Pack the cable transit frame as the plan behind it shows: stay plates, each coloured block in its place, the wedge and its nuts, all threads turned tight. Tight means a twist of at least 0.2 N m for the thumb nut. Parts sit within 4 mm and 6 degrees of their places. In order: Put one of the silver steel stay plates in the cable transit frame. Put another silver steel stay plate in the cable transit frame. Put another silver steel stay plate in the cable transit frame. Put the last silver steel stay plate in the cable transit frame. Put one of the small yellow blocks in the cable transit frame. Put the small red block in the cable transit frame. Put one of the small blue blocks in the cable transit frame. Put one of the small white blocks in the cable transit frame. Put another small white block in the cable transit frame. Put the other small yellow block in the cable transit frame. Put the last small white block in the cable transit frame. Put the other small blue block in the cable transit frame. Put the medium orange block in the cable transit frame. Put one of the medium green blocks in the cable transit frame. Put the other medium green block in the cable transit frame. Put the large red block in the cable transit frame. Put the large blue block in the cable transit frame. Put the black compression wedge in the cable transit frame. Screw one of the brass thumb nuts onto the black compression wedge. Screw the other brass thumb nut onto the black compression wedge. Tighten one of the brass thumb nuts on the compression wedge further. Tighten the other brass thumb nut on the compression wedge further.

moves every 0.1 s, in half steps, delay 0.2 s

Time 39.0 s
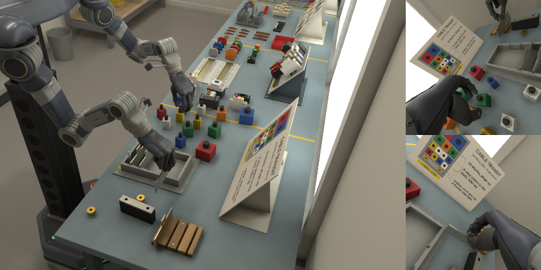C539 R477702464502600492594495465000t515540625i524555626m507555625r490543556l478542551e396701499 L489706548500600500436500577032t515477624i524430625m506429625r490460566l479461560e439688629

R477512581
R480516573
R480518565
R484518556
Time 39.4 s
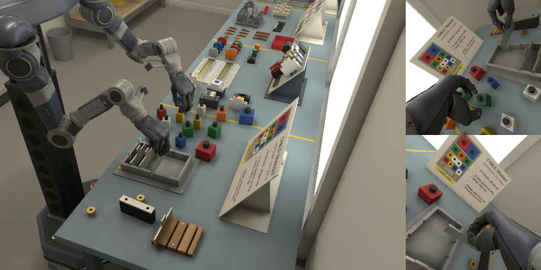C539 R472705482502600490594494465000t515540625i524555626m507555625r490543556l478542551e386703500 L489706548500600500436500577032t515477624i524430625m506429625r490460566l479461560e439688629

R485516546
R489514536
R492514529
R492512521
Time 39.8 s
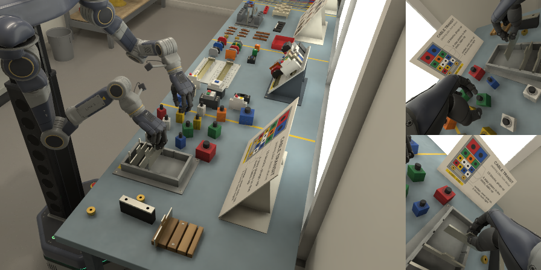C539 R469709493502600491594495465000t515540625i524555626m507555625r490543556l478542551e381704499 L489706548500600500436500577032t515477624i524430625m506429625r490460566l479461560e439688629

R493510512
hold
R497500501
hold
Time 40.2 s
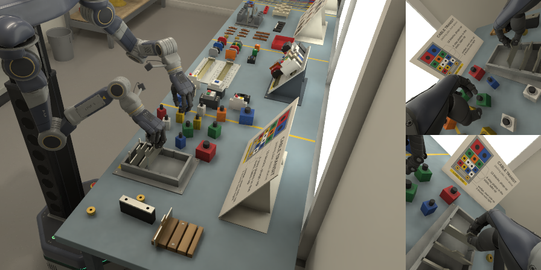C539 R469711496502600491594495465000t515540625i524555626m507555625r490543556l478542551e379705498 L489706548500600500436500577032t515477624i524430625m506429625r490460566l479461560e439688629

hold
R496500499503500499500
R497502497503502499500
R499506497
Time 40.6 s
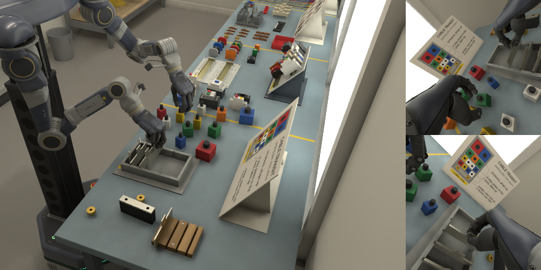C539 R469711496502600491594495465000t515540625i524555626m507555625r490543556l478542551e378705498 L489706548500600500436500577032t515477624i524430625m506429625r490460566l479461560e439688629

R498510499
R497510501
R497508503
R499508502501500498500
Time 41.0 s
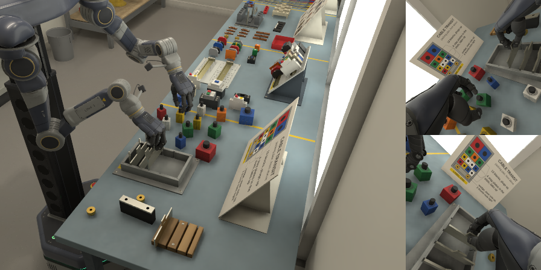C539 R469714496502600492593495464000t515540625i524555626m507555625r490543556l478542551e377705498 L489706548500600500436500577032t515477624i524430625m506429625r490460566l479461560e439688629

R498510499503500499500
R497516497504500499500
R496520494505500498500
R496520494506500496500
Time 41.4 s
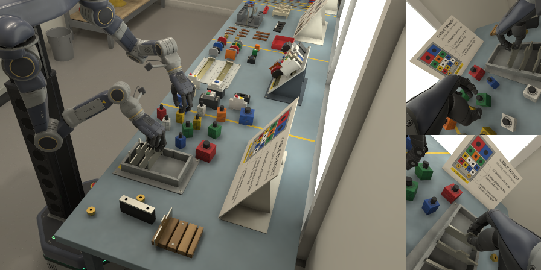C539 R469717496503600494593495464000t514540625i524555626m507555625r490543556l478542551e375705497 L489706548500600500436500577032t515477624i524430625m506429625r490460566l479461560e439688629

R496520494508500496500
R495516496
R496512499
hold
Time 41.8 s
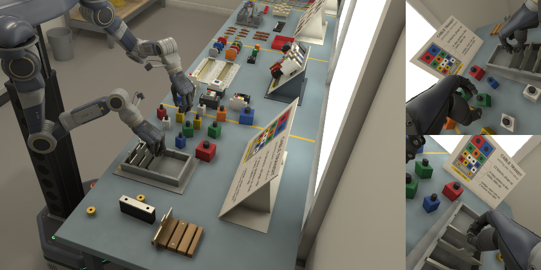C539 R468721495505600498593495464000t515540625i524555626m507555625r490543556l478542551e371705495 L489706548500600500436500577032t515477624i524430625m506429625r490460566l479461560e439688629

R498500499
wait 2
Rt500506498i500497499m499497499
R498496499t499500500i500499500m500499500
Rt500499500i500502500m500502500
R498496499t500498500i500503500m500503500
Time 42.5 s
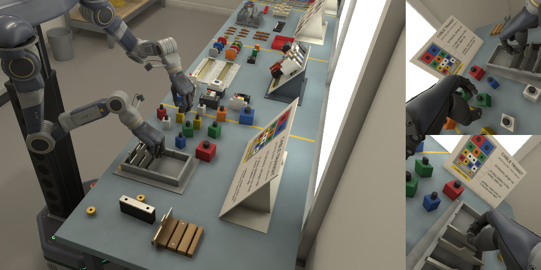C539 R468722495505600498593495464000t514540625i524555626m506555626r490543556l478542551e371705495 L489706548500600500436500577032t515477624i524430625m506429625r490460566l479461560e439688629

R498496499t500497500i500504500m500504500
R498494499t500493500i500507500m500506500r500499502l500499501
R498484499i500504500m500504500r500497503l500498504
R497472497r500499505l500499503
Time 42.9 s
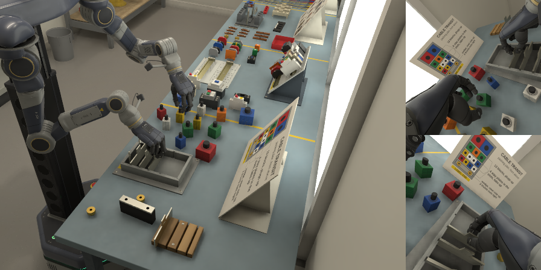C539 R468721495505600498593495464007t514537625i524559626m507559626r490543556l478542551e371705495 L489706548500600500436500577032t515477624i524430625m506429625r490460566l479461560e439688629

R499456485r500499503l501499505
R503448467t501500500r500501504
R510466438501500503500r500499505l501499504
R513488411r500499505
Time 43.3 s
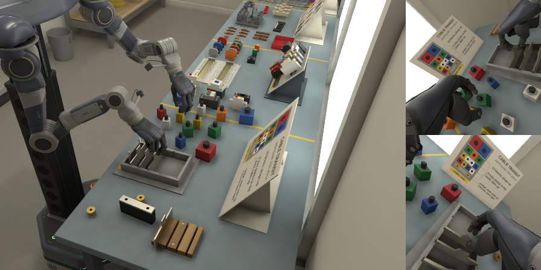C539 R469714493505600498593495464015t514532625i524562626m507562626r490541561l478540556e376705497 L489706548500600500436500577032t515477624i524430625m506429625r490460566l479461560e439688629

R514498399r500499503
R514500397500500500500l500500501e545492510
R516498397499500502500e555490507
R515498401501498503500
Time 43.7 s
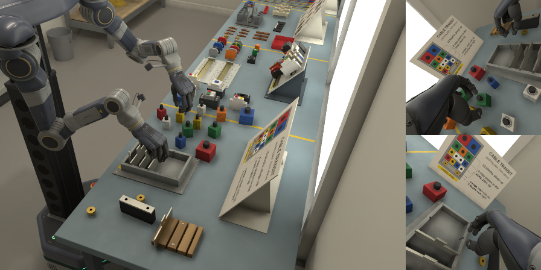C539 R472711474503600499593496464015t515532625i524562626m507562626r490540566l479539559e385704499 L489706548500600500436500577032t515477624i524430625m506429625r490460566l479461560e439688629

R514498399
R516500399
R516500399500500500500
R514498399499500502500
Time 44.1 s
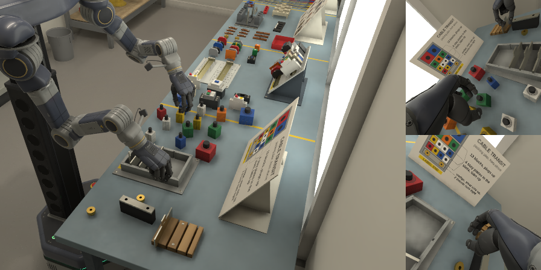C539 R476711451502600500594498465015t515532625i524562626m507562626r490540566l478539560e398700496 L489706548500600500436500577032t515477624i524430625m506429625r490460566l479461560e439688629

R514498399499500502500
R513500405
R510512431
R506524462
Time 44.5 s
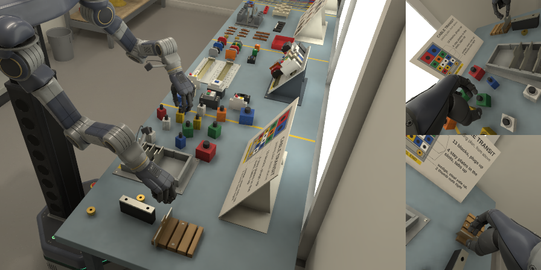C539 R479711429500600500594500465015t515532625i524562626m507562626r490540566l478539560e411694487 L489706548500600500436500577032t515477624i524430625m506429625r490460566l479461560e439688629

R499520485
hold
hold
R499498502
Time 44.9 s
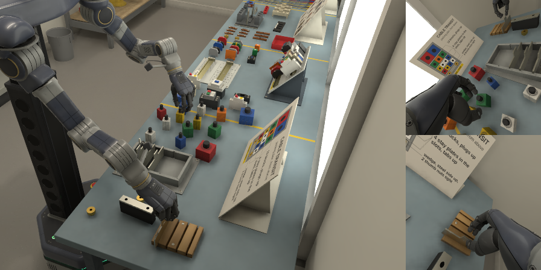C539 R481715421500600500594500465015t515532625i524562626m507562626r490540566l478539560e412693484 L489706547500600500436500577032t515477624i524430625m506429625r490460566l479461560e439688629

hold
hold
R497514501t500507500i500494500m500494500
R497528501
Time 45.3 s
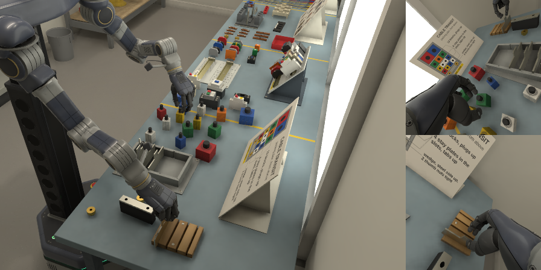C539 R481715421501600500594499465015t515532625i524562626m507562626r490540566l478539560e412693484 L489706547500600500436500577032t515477624i524430625m506429625r490460566l479461560e439688629

R499532502t500507499i500493499m500494499
R502528501500500500500t500507499i500493499m500494499
R500518500t500504500i500495500m500496500
Rt501506498i499498499m499498499l500500499
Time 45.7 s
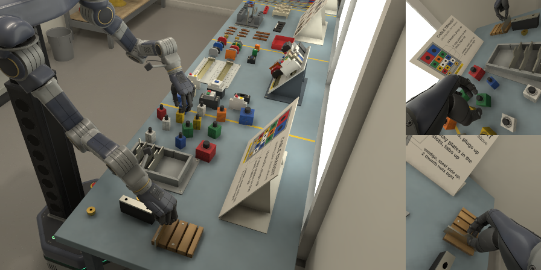C539 R481721421500600500594500465002t515539625i524555626m507555625r490540566l478539560e410694485 L489706548500600500436500577032t515477624i524430625m506429625r490460566l479461560e439688629

Rt501511496i498497498m499497498r500500497l501500497
Rt502513495i498496497m499497497
Ri498494498m500495498r500500497l501501497
Rr500500497l501501497
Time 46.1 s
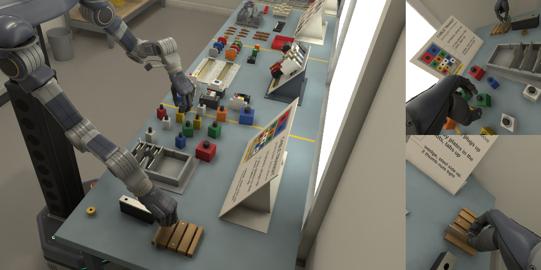C539 R481722421500600500594500465000t515541624i524555625m506555625r490540563l479539557e410694485 L489706548500600500436500577032t515477624i524430625m506429625r490460566l479461560e439688629

R498494499t501510497m500494498
R498476499r500500497l500500498
R500450500500500500500
R499422502t502512496r500501497l500500498e534478493
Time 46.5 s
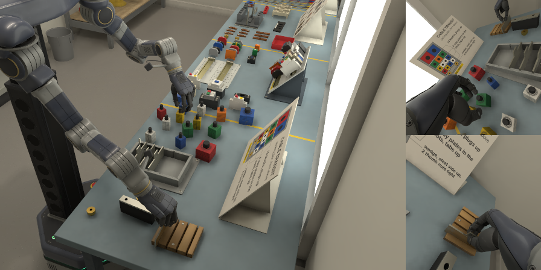C539 R481719421500600500594500465000t515540625i523554626m506555626r490540560l479540554e410694485 L489706547500600500436500577032t515477624i524430625m506429625r490460566l479461560e439688629

R498404510
R498422542498500499500
R496452575496500499500r500501498l500501499
R495480596496500501500
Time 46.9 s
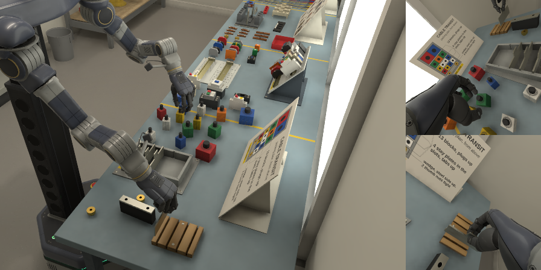C539 R481704425501600499594499465000t515540625i523555626m506555626r490541558l479540552e416691485 L489706547500600500436500577032t515477624i524430625m506429625r490460566l479461560e439688629

R495494602494500500500
R496500605494500498500r499501499l500501499
R496500605496500499500
R495500602496498501500
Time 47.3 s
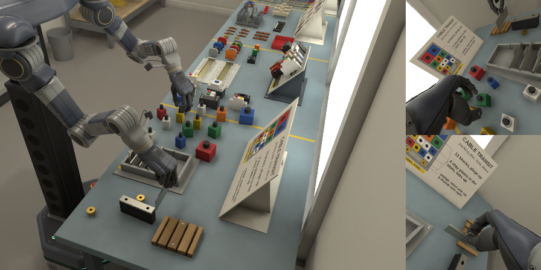C539 R480702447501600495594497465000t515540625i523555626m506555626r490542556l478541551e407697495 L489706548500600500436500577032t515477624i524430625m506429625r490460566l479461560e439688629

R495502600496498501500
R495506594496500499500
R496512588
R495516579
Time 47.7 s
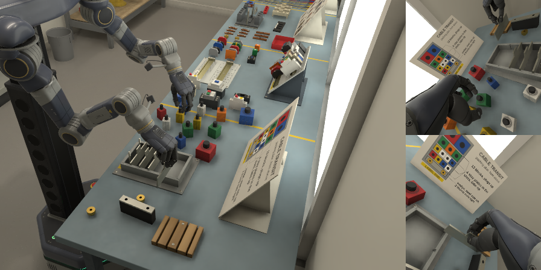C539 R480703469502600491594495465000t515540625i523555626m507555626r490542556l478542551e397701500 L489706548500600500436500577032t515477624i524430625m506429625r490460566l479461560e439688629

R496518569500500500500
R498518559
R497518550
R496516539
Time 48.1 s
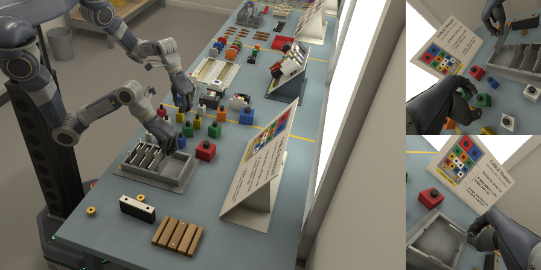C539 R480707484502600491594495465000t515540625i523555626m507555626r490542556l478542551e391702502 L489706548500600500436500577032t515477624i524430625m506429625r490460566l479461560e439688629

R497512531
R497512520
R497510514
hold
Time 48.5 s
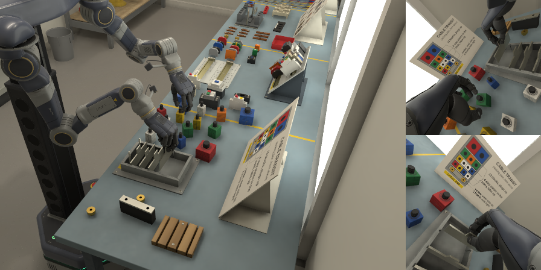C539 R479710491502600491594495465000t515540625i523555626m507555626r490542556l478542551e388703502 L489706548500600500436500577032t515477624i524430625m506429625r490460566l479461560e439688629

hold
R496498499
hold
R498498499
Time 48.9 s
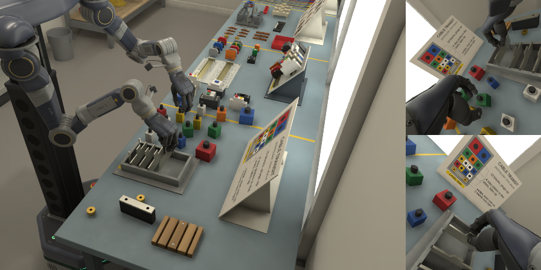C539 R479711492502600491594495465000t515540625i523555626m507555626r490542556l478542551e388703502 L489706548500600500436500577032t515477624i524430625m506429625r490460566l479461560e439688629

R500498500500498500500
R501500498
R501506498
R498510499
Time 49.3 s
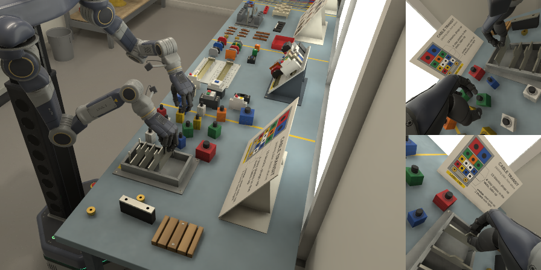C539 R480711492502600491594495466000t515540625i523555626m507555626r490542556l478542551e388703502 L489706548500600500436500577032t515477624i524430625m506429625r490460566l479461560e439688629

R497510501
R499508504
R497510501
R496512499503500499500t501511496i499495498r500501500
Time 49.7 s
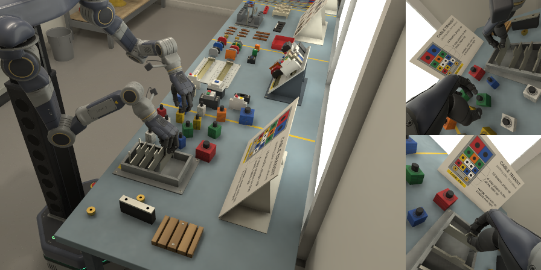C539 R480714493502600491594495466000t515540625i523555626m507555626r490542556l478542551e387703501 L489706548500600500436500577032t515477624i524430625m506429625r490460566l479461560e439688629

R497514497505500498500
R495516496506500496500
R493520495506500496500
R494520493504500495500
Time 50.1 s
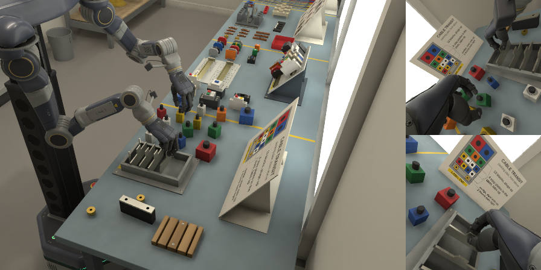C539 R480717492503600494594495466000t515540625i523555626m506555626r490543556l478542551e384704500 L489706548500600500436500577032t515477624i524430625m506429625r490460566l479461560e439688629

R495518496503500497500
R496512499
R498506499
hold
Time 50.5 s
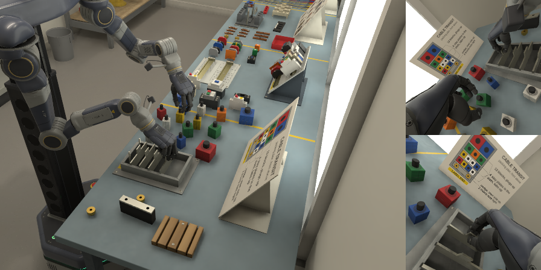C539 R479722492505600496594494466000t515540625i523555626m507555626r490543556l478542551e380704499 L489706548500600500436500577032t515477624i524430625m506429625r490460566l479461560e439688629

hold
hold
Rt501505498i500497499m500497498 Lt500496500i500504500m500504500
R498496499t500501500i500499500m500499500
R498494499t500499500i500502500m500502500 Lt500496500i500504500m500504500
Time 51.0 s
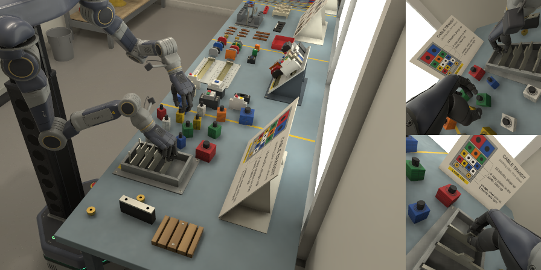C539 R479722492505600496594494466000t515539625i524555626m507555625r490543556l478542551e380705499 L489706548500600500436500577029t515475624i524431625m506431625r490460566l479461560e439688629

Rt500498500i500503500m500503500 Li500501500m500501500
R498496499t500497500i500504500m500504500 Lt501486496i499507498m500506498r500500498l500500498
R498494499t500493500i500506500m500506500r500499502l500499501 Lt500498500i500502500m500501500r500500499l500500499
R498484499t500495500r500500504l501497503 L496500505500508500500t501488496i499507498m500507498r500500498l500500498
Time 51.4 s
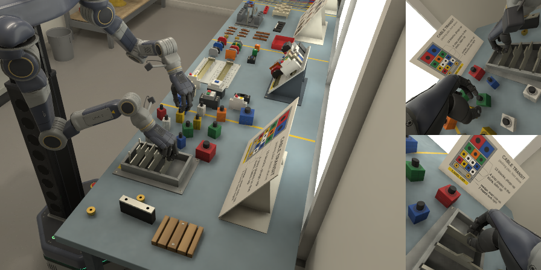C539 R479721492505600496594494466006t515537625i524558626m507558626r490543556l478542551e380704499 L489706548500600500436500577020t515470623i524435625m506434625r490460566l479461559e439688629

R497472497r500499504l501498505 L496502511500518500500t499507502i500497501m500498501r500500501l500500501
R491458488r500498506 L498502518500526500500t500495499i500502499m500503499r500500499l500500499
R487450472500502500500r500498505l500500502 L498502523500532500500t499508503i501496502m500497502r500500502l500500501e499480527
R478466445499504502500r500499504l500500502 L497504526500534500500r500500501e499478527
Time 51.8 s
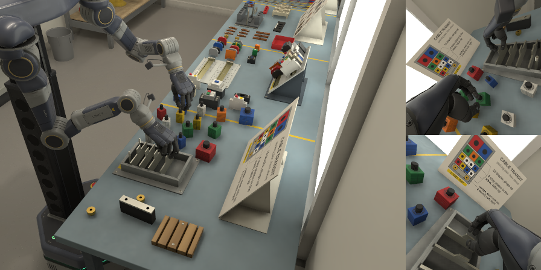C539 R479716490505600496594494466015t514532625i524562626m507562626r490541561l479539555e383704500 L489707550500600500446500584014t515466623i523437624m506437624r490460565l479461559e438687632

R467486420499504504500 L497506526500536500500e500482523
R463498408499504504500i500499500r500500502l500500502 L496504524500536500500e504484518
R463500408499504504500 L496502524500536500500e507484515
R463500410498504506500l501500502 L497504525500536500500e508484514
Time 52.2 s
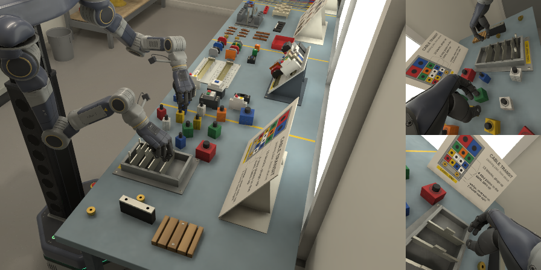C539 R473711475503600495593495463015t515532625i524562626m507562626r490540565l478539557e383704499 L489708556500600500471500596021t515471625i524435626m506435626r490460566l478461559e438682637

R463500410498504506500 L497504525500536500500e509484510
R463498410497504503500 L497504526500536500500e512484509
R463500410497506503500 L497504525500536500500e514484507
R463500410499506504500e533494497 L497504525500536500500e517484506
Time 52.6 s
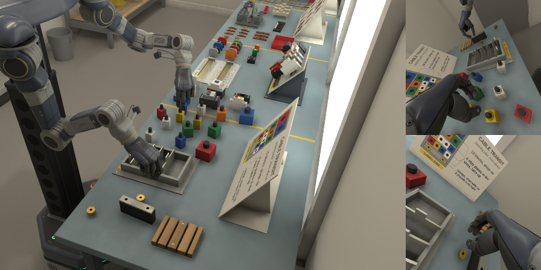C539 R465711455500600494592498461015t515532625i524561626m507562626r490540566l479539559e384704497 L489709561500600500498500600021t515471625i524435626m506435626r490460566l478461559e439679640

R467502416499504504500 L496506524500534500500
R476512438497502503500 L498518518500526500500
R484522462 L498526512500516500500
R491516484499502502500 L496520505
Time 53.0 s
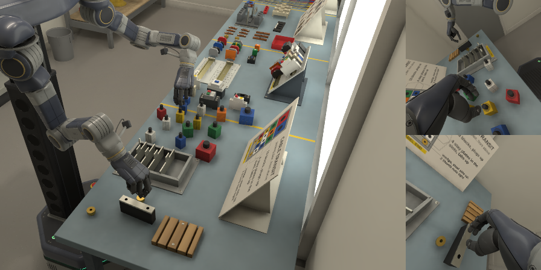C539 R458712438497600493591500458015t515532625i524561626m507562626r490540566l479539559e390703496 L489711566500600500522500598021t515471625i524435626m506435626r490460566l478461559e442677641

R495506496
hold
hold
Ri500501500
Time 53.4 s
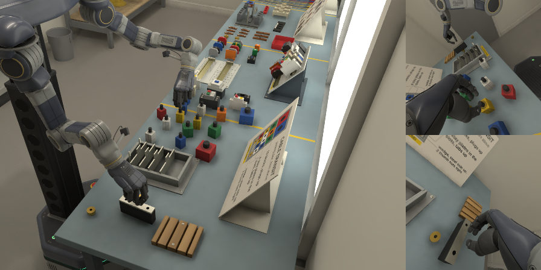C539 R457715435496600492590500457015t515532625i524561626m507562626r490540566l479539559e389703496 L488714567500600500525500597021t515471625i524435626m506435626r490460566l478461559e441677640

Rt500492501i501511501m500504500r500500501
Rt499470501i501534498m500517501r499502515l500499505
Rt499450494i500554489m499547495r497524541l499506529
Rt500444483i497549485m498559485r496564545l494539545
Rt500460481i496535483m497543485r498587520l491580523 L498498499500502500500
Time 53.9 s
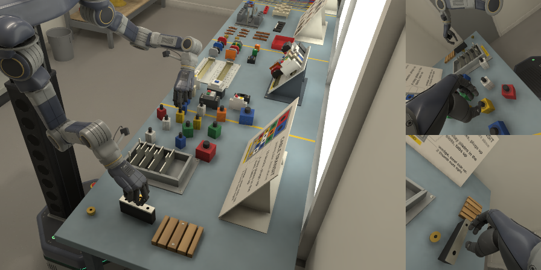C539 R457715436496600492590500457049t514514627i525584626m507573626r490540576l479538563e389703496 L488714567500600500525500597021t515471625i524435626m506435626r490460566l478461559e441677640

Ri497517489l491578495
Rt501494494m499509493
Rt501498497m500506496r501509495l499514487
Rl500504495 L497502501t500494500i500506500m500505500
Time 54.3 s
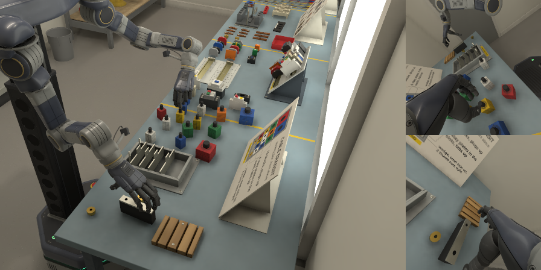C539 R457715436496600492590500457096t514465608i521628608m504625612r487626608l469617592e389703496 L488714567500600500525500597021t515471625i524435626m506435626r490460566l478461559e442677640

L497518501501500498500t500493500i500507500
L499532502i500507500m500506500
L500534500t500494500i500508500m500506500
L498528499t500495500i500507500m500506500
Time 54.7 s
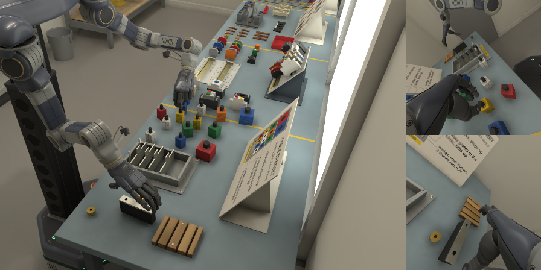C539 R457715436496600492590500457096t515464606i521630607m504630608r488631605l469624585e389703496 L488717567500600500525500597011t515466625i524441626m506440626r490460566l478461559e440679640

L498516499t500498499i499503499m500501499
Lt501493497i498504497m500502498r500500499
Lt502488496i498505497m500503498r500500497l501500497
Lt502488496m500504498
